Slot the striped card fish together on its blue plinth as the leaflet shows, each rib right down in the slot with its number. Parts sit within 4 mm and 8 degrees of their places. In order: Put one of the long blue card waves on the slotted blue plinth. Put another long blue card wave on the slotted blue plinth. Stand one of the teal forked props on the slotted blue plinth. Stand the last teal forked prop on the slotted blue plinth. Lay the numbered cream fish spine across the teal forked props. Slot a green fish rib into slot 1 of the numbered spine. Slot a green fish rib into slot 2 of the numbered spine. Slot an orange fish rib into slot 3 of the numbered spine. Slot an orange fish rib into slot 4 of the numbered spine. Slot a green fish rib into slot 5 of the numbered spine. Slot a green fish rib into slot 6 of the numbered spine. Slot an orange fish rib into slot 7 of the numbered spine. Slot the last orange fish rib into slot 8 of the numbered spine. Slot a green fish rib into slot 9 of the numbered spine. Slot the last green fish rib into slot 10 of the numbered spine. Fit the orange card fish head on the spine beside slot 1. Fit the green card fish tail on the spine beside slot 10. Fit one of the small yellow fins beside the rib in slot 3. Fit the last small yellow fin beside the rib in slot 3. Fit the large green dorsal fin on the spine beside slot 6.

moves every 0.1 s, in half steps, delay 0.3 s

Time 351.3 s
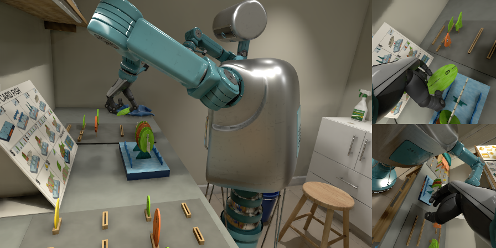C517 R496525531466594504505507400026t515526624i524567625m506567625e562502587 L451556463534594505593467482030t516484607i516422608m506455564e461488383

R492508455507466515500 L526504523511532478500
R491508456507466515500e468492485 L526502523511532478500
R491506456508466514500 L526502520509532480500
R492506455508466514500 L527502522508532478500
R492508455507466515500 L527502522508532478500
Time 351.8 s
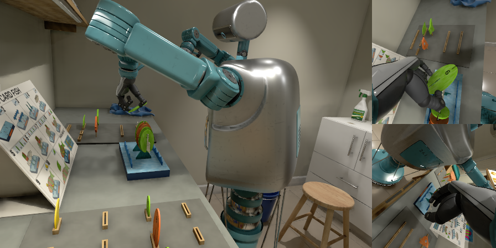C517 R493527519454589499534516407026t515526624i524567625m506567625e553502584 L459555468552585500576454454030t516484607i516422608m506455564e459493385

R491508456507466515500 L525502521509532480500
R491506456507466515500 L522502521509530480500
R491506456508466514500 L512502518508530478500
R491508456508466514500 L502504516508532478500e485520532
R491508456507466515500 L496504514511532478500
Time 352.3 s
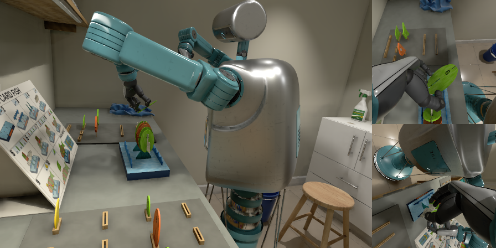C517 R491528507444582489558529424026t515526624i524567625m506567625e543502579 L467555474566575488549446431030t516484607i516422608m506455564e455498391

R491506456507466515500e468494472 L493504511509532480500
R489508457508466514500 L492502512509532480500
R489510460507470512500 L492502512508532478500
R484518467505478509500 L494502512508530478500
R480522475503486508500 L496502511508528481500
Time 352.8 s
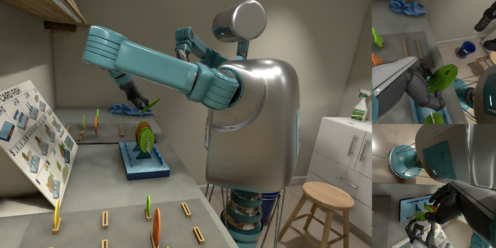C517 R488530495439576477573542447026t515526624i524567625m506567625e533501571 L467555477573563474516446418030t516484607i516422608m506455564e451505400

R478528482 L496502508507522487500e496514537
R476528486 L497502502504514492500e498502527
R481522489
R488514494
L500500500
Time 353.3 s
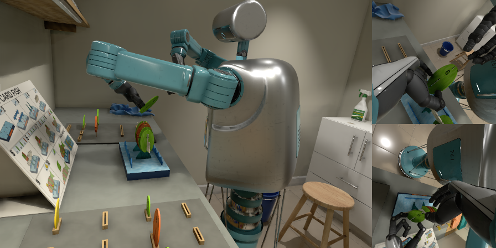C517 R484535488439573471577549460026t515526624i524567625m506567625e528503567 L466555479575553460489451413030t516484607i516422608m506455564e449510410

R497502500
hold
hold
hold
hold
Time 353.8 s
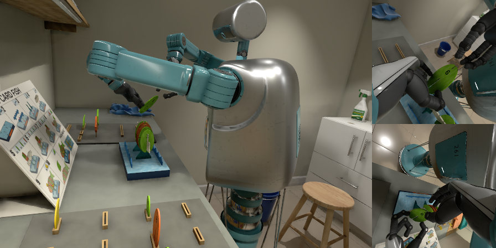C517 R480538486438573471577549460026t515526624i524567625m506567625e526505565 L466555479575552459486452414030t516484607i516422608m506455564e449510411

R499502498
R498504497
R493506495500502497500
R489508493
R485512491502502499500
R485514491
R487514493500502500500
R491514495
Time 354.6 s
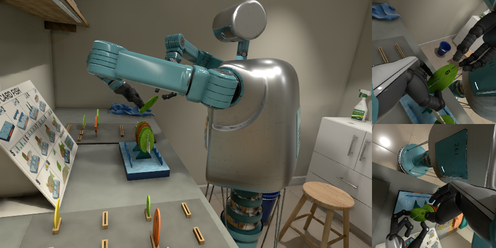C517 R479540485439574471578548459026t515526624i524567625m506567625e524505563 L466555479575552459486452414030t516484607i516422608m506455564e449510411

R492512496
hold
R497502500
hold
hold
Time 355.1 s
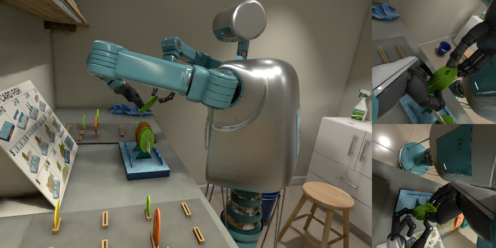C517 R476543484439574472577548458026t515526624i524567625m506567625e522507562 L466555479575552459486452414030t516484607i516422608m506455564e449510411

Rt500504500i500497500m500497500
Rt500506500i500495500m500495500
Ri500495500m500495500
Rt500505500i500494500m500495500
Rt500504500i500495500m500495500
Rt500504500i500494500m500495500
Rt500505500i500494500m500495500
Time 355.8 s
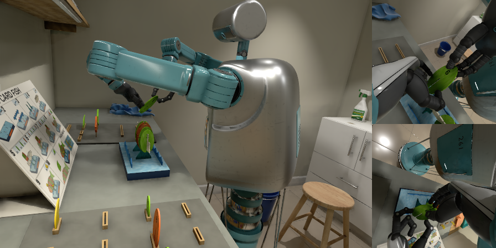C517 R476543483439574472577548458016t515532624i524562626m506562625e522507562 L466555479575552459486452414030t516484607i516422608m506455564e449510411

Rt500505500i500494500m500495500
Rt500505500i500494500m500494500
Rt500505500
Rt500504499i499497499m500499499
Rt501505498i499498498
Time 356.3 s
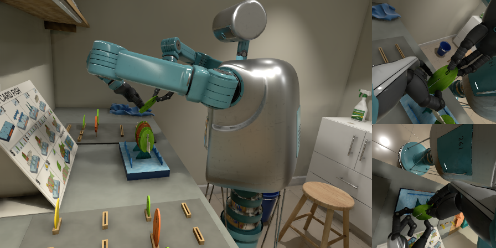C517 R476543483439574472577548458001t515538625i524554626m506555626e522507562 L466555479575552459486452414030t516484607i516422608m506455564e449510411

hold
Rt501505498i500500499m500499499
Ri500500499 L500500500500502500500
hold
hold
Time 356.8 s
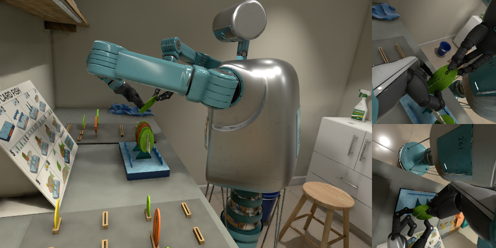C517 R476543484439574472577548458000t515537625i524551626m506553625e522507562 L465555479575552459486452414030t515484607i516422608m506455564e449510411

Li500503499
Lt500499500i500501500
Lt500501501i500500501
Lt500502502i500499502
Ri500502500 Lt499503504i499496506m500500501
Lt500504506i500495507
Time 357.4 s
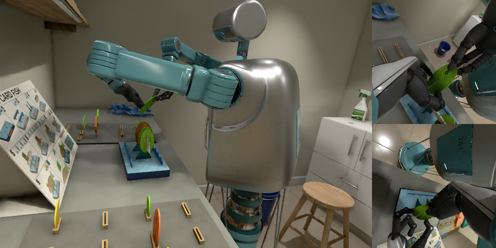C517 R476543484439574472577548458000t515537625i524551626m506553625e522507562 L465555479574552458486452414030t515484607i516422608m506455564e449510411

Lt500505508i500494510m500501503
Lt500506509i500497507m500501505
Lt500505506i500497505m500500506
Lm500500506
hold
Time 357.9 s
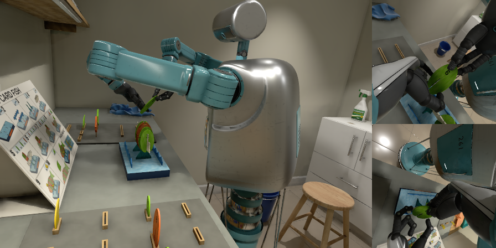C517 R476543484439574472577548458000t514537625i523550626m506553625e522507562 L465555479574552458485452414039t515490616i515415619m506456566e449510411

hold
Lm500500501
Lm500500501
hold
hold
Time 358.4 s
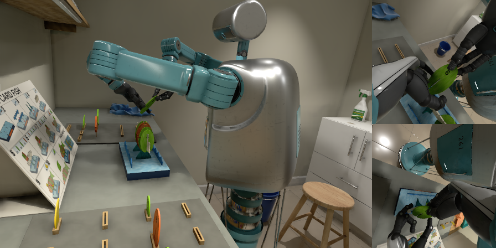C517 R476543483439574472577548458000t514537625i523550626m506553625e522507562 L465555479574552458485452414044t515494621i515413622m506456574e449510411

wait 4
L496502498
L492506496
L487514493
L483520491500498500500e500502497
L480522488e500498500
L487514493e502496499
L495506497
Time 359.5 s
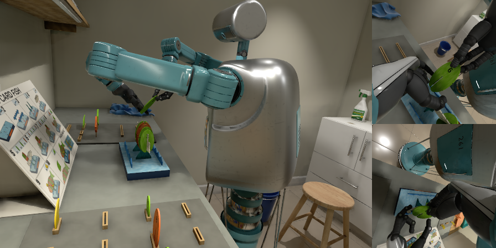C517 R476543484439574472577548458000t514537625i523550626m506553625e522507562 L463557478574552458486452414044t515494621i515413622m506456574e449510411

hold
hold
R504496502
R510490503e507488505
R518480506e512480508
R524474511
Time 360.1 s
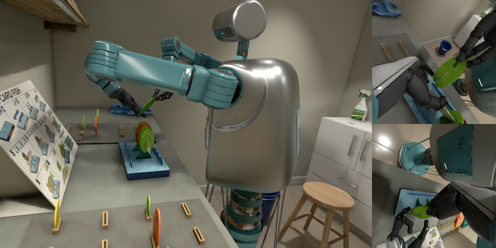C517 R476543484439574472577548458000t514537625i523550626m506553625e522507562 L461560476575552459486452414044t515494621i515413622m506456574e449510411

R530468515
R531468514
R530468512
R527470512
R520478509
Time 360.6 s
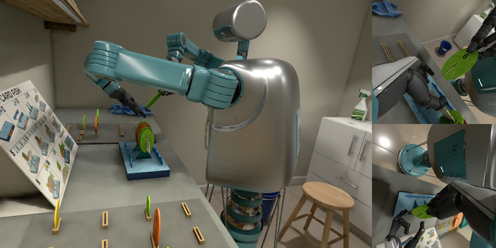C517 R482536486439574472577548458000t514537625i523550626m506553625e527503566 L461560476575552459486452414044t515494621i515413622m506456574e449510411

R512486506
R507494502
hold
hold
hold
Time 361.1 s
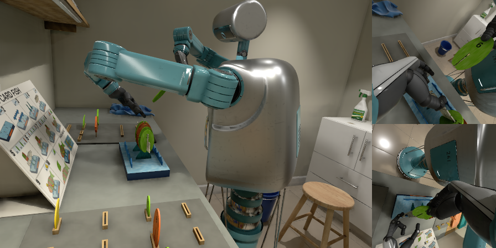C517 R487531488439574472577548458000t514537625i523550626m506553625e529501568 L461560476575552459486452414044t515494621i515413622m506456574e449510411

R500500510500504497500 L498494494502498506500
R502498522498510494500 L493484488506498511500
R505498542495518491500 L488470479508494519500
R508500558496524488500e540504537 L483458472510492528500
R509500569495528484500 L480450465513492533500
R510498574495530484500 L479448461513492533500
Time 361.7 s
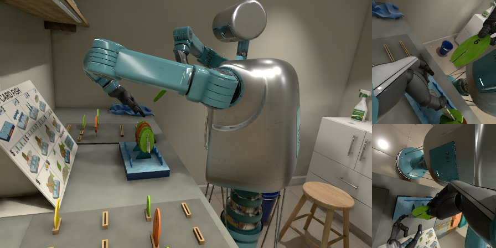C517 R488531491440575474576545454000t514537625i523550626m506553625e532501571 L460558475572557461490453412044t515494621i515413622m506456574e450507406

R510498577494532482500 L479448461512490534500
R510498577495532481500 L480448462513490536500
R510498577495532481500e548502528 L480448462513492536500
R508498575495532484500 L479450461512492534500
R508500575495532484500 L480450462512492534500
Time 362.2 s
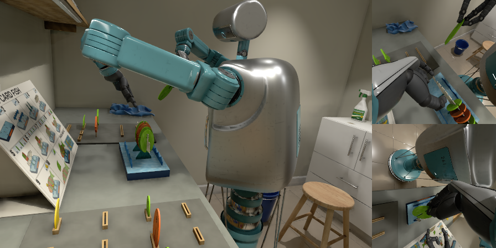C517 R490531511446583485567532433000t514537625i523550626m506553625e545504581 L454546466554580474510464407044t515494621i515413622m506456574e456497387

R508500575495532484500 L480450462515490534500
R510500577496532482500 L480450462515490534500
R508498578495532481500 L480450462512490534500
R508498578494532482500e538502513 L481454464511492533500
R507500576495532484500e536496510 L484458467511492530500
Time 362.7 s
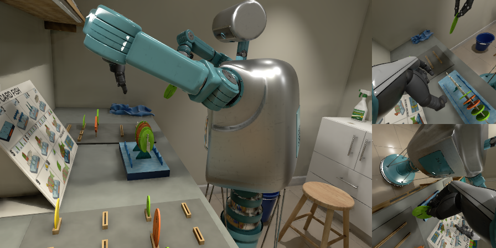C517 R493531531456590495548519414000t514537625i523550626m506553625e557507587 L448533456527596490527482405044t515494621i515413622m506456574e465495371

R507498576496532482500e529500508 L487468474509494524500
R507498576496532482500e523506507 L492478483505496516500
R508500578495532484500e522502505 L497490492
R507500579495532484500
R508498578495532484500
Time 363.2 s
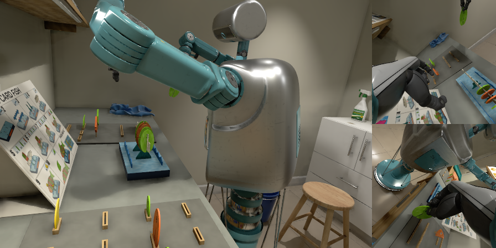C517 R496530551471596501524508403000t514537625i523550626m506553625e565507589 L443523449502600500536500407044t515494621i515413622m506456574e471498361

R508502578495532481500
R507500579495532481500
R508500578496532482500
R509500572496530485500
R507500566496528485500 L500500500
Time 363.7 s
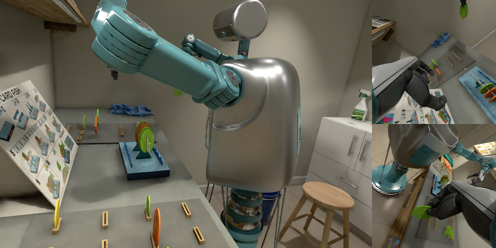C517 R499531572486599501495501400000t514537625i523550626m506553625e568508590 L442522448500600500537500407044t515494621i515413622m506456574e472498361

R505500552497522487500
R503500533499514493500
R501500514500506497500
R499500506
hold
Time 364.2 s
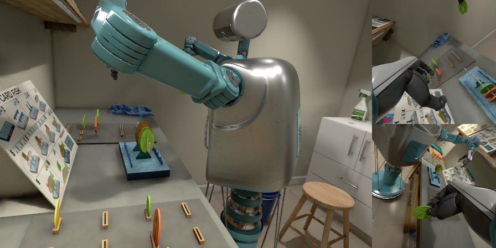C517 R502531589499600498472498404000t514537625i523550626m506553625e566507589 L442522448500600500537500407044t515494621i515413622m506456574e472498361

hold
hold
B499502502
B495508508
B489518517
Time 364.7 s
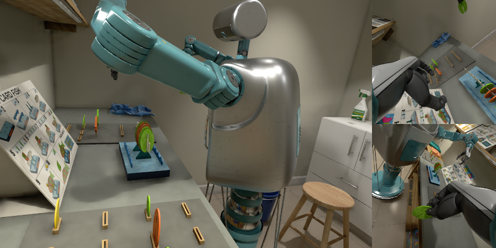C517 R502531590500600499470499405000t514537625i523550626m506553625e565507589 L442522448500600500537500407044t515494621i515413622m506456574e472498361

B484527527
B479535535
B474542542
B470548548
B467552553
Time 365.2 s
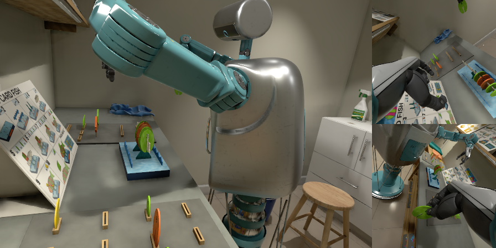C517 R492531571500600498478499403000t514537625i523550626m506553625e556507576 L444522426500600500544500410044t515494621i515413622m506456574e480497341

B465555556
B464556557
B464556557
B465554555
B467551552
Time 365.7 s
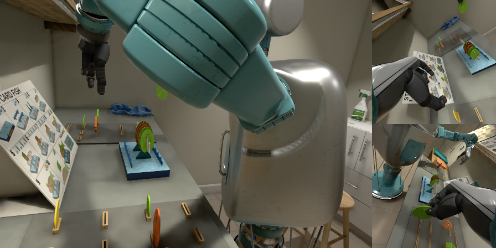C517 R474531519500600499498499400000t514537625i523550626m506553625e535507536 L455522366500600501561500421044t515494621i515413622m506456574e508498291

R501500502 B470547548
B474541542
B479534534
B484526526
B490518518
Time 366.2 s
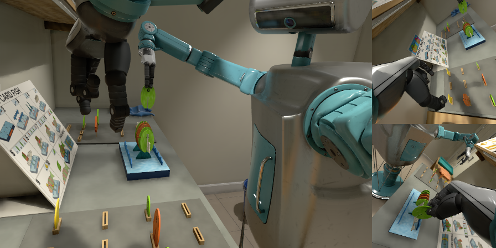C517 R467530467501600499517499401000t514537625i523550626m506553625e524507496 L478522314500600501575501434044t515494621i515413622m506456574e544498250

B495509509
hold
hold
hold
hold
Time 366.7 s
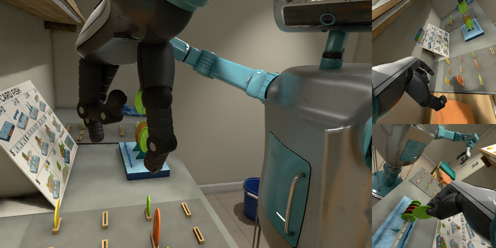C517 R467531451501600499522499403000t514537625i523550626m506553625e522507483 L487522299500600501578501438044t515494621i515413622m506456574e556498239

hold
hold
R499506506
R499514508
R500524510
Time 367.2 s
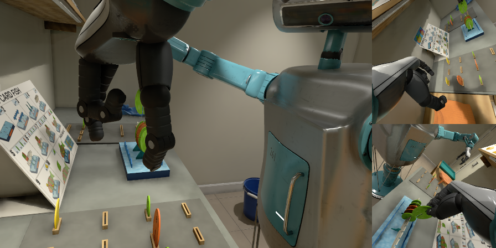C517 R467531452501600499522499402000t514537625i523550626m506553625e522507483 L487522299500600501578500438044t515494621i515413622m506456574e556498239

R500530510
R499532508
R499530506
R501522502
R500514500
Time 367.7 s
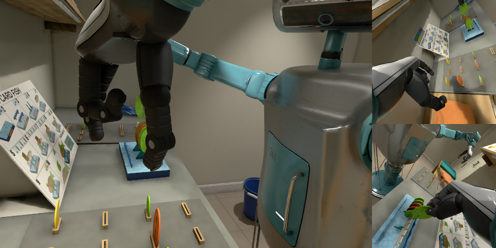C517 R467537454501600499522499403000t514537625i523550626m506553625e523510485 L487522299500600501578500438044t515494621i515413622m506456574e556498239

hold
hold
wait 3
R500504500497500500500
R498508501497502500500
R498512501497502500500
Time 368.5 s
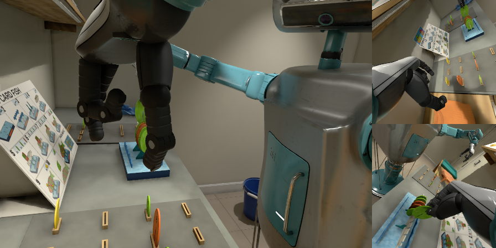C517 R467540454501600499522499402000t514537625i523550626m506553625e524512485 L487522299500600501578500438044t515494621i515413622m506456574e556498239

R498512501
R500512500
R500512500
R500510500
R500508500
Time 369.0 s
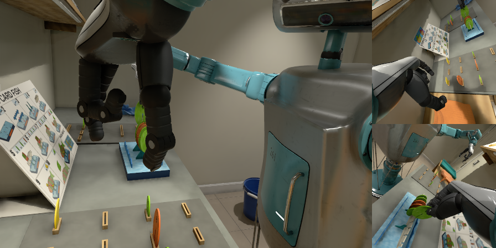C517 R467543454501600497521497402000t514537625i523550626m506553625e524513486 L487522299500600501578500438044t515494621i515413622m506456574e556498239

hold
hold
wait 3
R501504502
R501508502
R500514500
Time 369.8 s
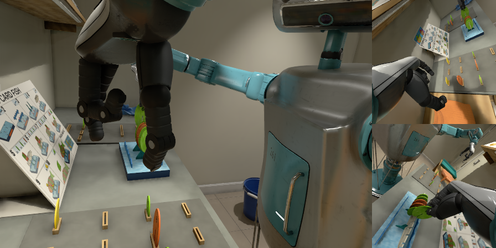C517 R467545454501600497521497402000t514537625i523550626m506553625e524514486 L487522299500600501578500438044t515494621i515413622m506456574e556498239

R500518500
R500520500
R500520500
R500518500
R500512500
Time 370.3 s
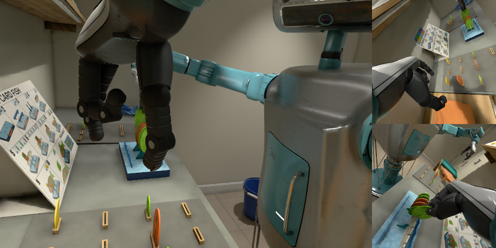C517 R467548454501600497521497402000t514537625i523550626m506553625e525516487 L487522299500600501578500438044t515494621i515413622m506456574e556498239

R500506500
hold
hold
hold
hold
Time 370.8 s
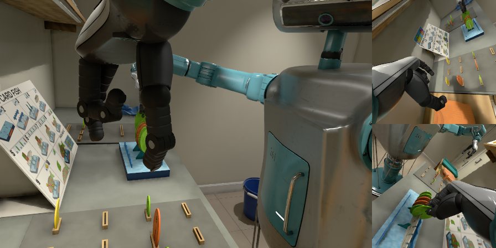C517 R467551454501600497521497402000t514537625i523550626m506553625e525517487 L487522299500600501578500438044t515494621i515413622m506456574e556498239

R496502498500500497500
R493502498502500493500
R490502497503500490500
R492502496503500490500
R495506497502500493500
R498508497
R500508497
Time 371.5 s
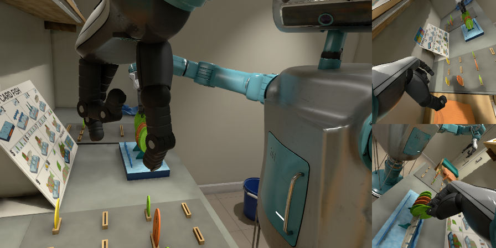C517 R465551454506600498521497402000t514537625i523550626m506553625e522517484 L487522299500600501578500438044t515494621i515413622m506456574e556498239

R500508497
R502508499e502496503
R500508500
R502508503500500503500
R502508503499500506500
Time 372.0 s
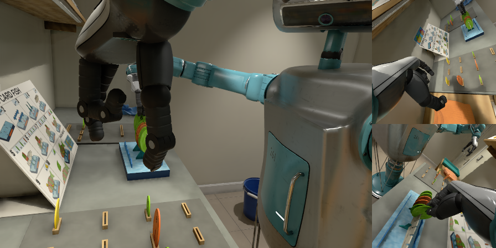C517 R465553453508600499521497402000t514537625i523550626m506553625e521517484 L487522299500600501578500438044t515494621i515413622m506456574e556498239

R505506503496500508500
R508504504496500508500
R507502502497500505500
hold
hold
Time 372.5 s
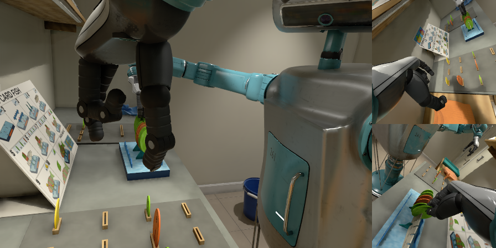C517 R466555454504600497521497402000t515538625i523550626m506554625e524517487 L487522299500600501578500438044t515494621i515413622m506456574e556498239

hold
hold
hold
hold
R498500501
hold
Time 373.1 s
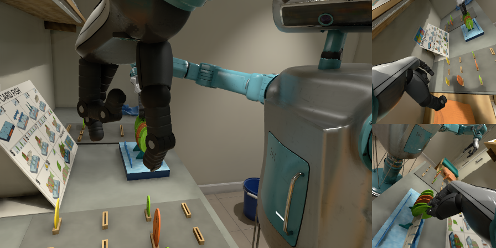C517 R467555454502600496521496402000t515538625i523550626m506554625e525518487 L487522299500600501578500438044t515494621i515413622m506456574e556498239

hold
hold
R500512500t501503499
R500522500t500501500i500501500m500499500
R500520500t500499500m500501500
R498510501t500499500i500502501m500502500
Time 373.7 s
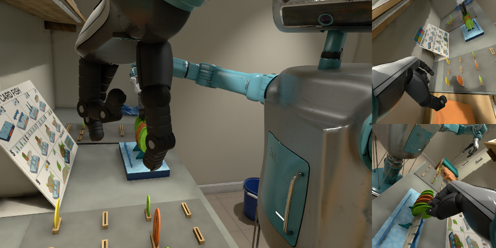C517 R466556454502600496521496402000t515537625i523550626m506554625e525518487 L487522299500600501578500438044t515494621i515413622m506456574e556498239

R500500503t500498500i500504501m500503500
R500492503t501498500i501508502m500503500
R500484503t501495500i500509500m500505500
R500482503t501497499i501510500
R500486500t500500499
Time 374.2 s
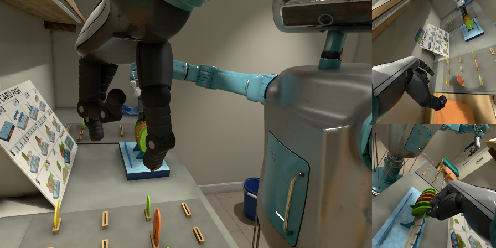C517 R466558454502600496521496402005t514534625i523551626m506556625e525519487 L487522299500600501578500438044t515494621i515413622m506456574e556498239

R500492500
Ri500501500
hold
hold
R501494494500502500500t500495500i500505499m500505500
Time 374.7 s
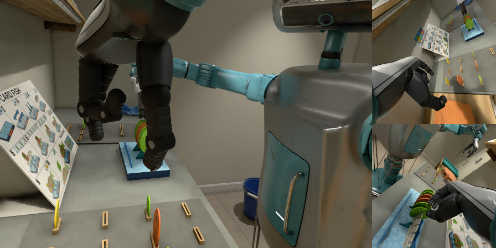C517 R466555455502600496521496402013t515533624i523561626m507560625e525518487 L487522299500600501578500438044t515494621i515413622m506456574e556498239

R500490484500506500500
R503488462501512502500
R504492438501520502500
R507498415498526501500e513496510
R508506401497532500500e512496508
R509510396498534501500
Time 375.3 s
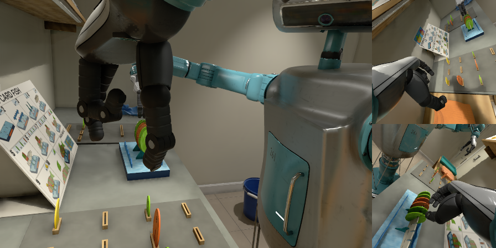C517 R467553447501600497513497401022t515528624i523566625m507565625e526518488 L487522299500600501578500438044t515494621i515413622m506456574e556498239

R509512393498534501500
R508510391497534500500
R508510391497534500500e483488485
R509510393498534501500e474486477
R509510393498534501500e469482471
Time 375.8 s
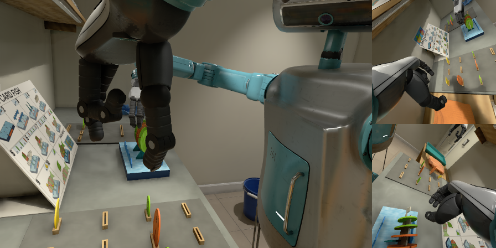C517 R468555420500600497483497401023t515528624i523566625m507565625e526517488 L487522299500600500578500438044t515494621i515413622m506456574e556497239

R508510391498536501500
R508508391498536501500
R510510390497534502500
R508510391497534502500
R508510391500534503500
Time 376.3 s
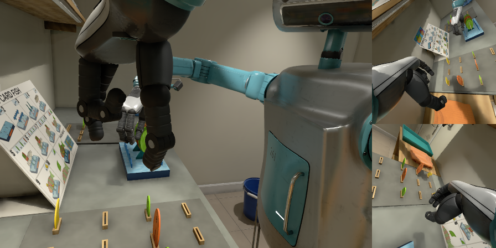C517 R470557392499600497454496411023t515528624i523566625m507565625e517512478 L487522299500600500578500438044t515494621i515413622m506456574e556497239

R508510391500534503500e449484403
R508510391498534501500e454484394
R508510394498534501500
R508510394498536501500
R509510393498536501500
